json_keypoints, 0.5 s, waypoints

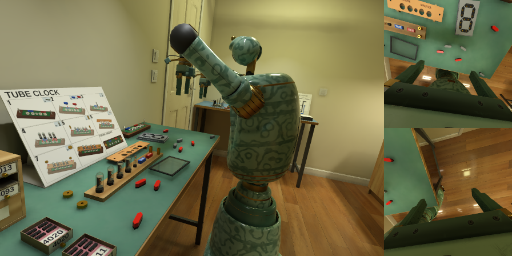R 414 -393 227, 0 0 -100, 0 -100 0, 110. L 405 83 279, 0 0 -100, 0 -100 0, 110. Base. Camera 83 1060 365, 25 -94 -24, -95 -28 11
{"right": {"points": [414.1, -393.2, 346.7, 413.8, -328.2, 226.7, 413.8, -458.2, 226.7]}, "left": {"points": [404.9, 83.0, 399.5, 404.6, 18.2, 279.4, 404.5, 148.2, 279.6]}, "base": [0.0, 0.0, 0.000]}

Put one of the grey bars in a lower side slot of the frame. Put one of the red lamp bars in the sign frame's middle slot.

{"right": {"points": [412.7, -392.6, 347.4, 412.5, -327.7, 227.4, 412.6, -457.7, 227.5]}, "left": {"points": [403.5, 83.6, 400.0, 403.4, 18.6, 279.9, 403.3, 148.6, 280.0]}, "base": [5.2, -4.2, -0.006]}
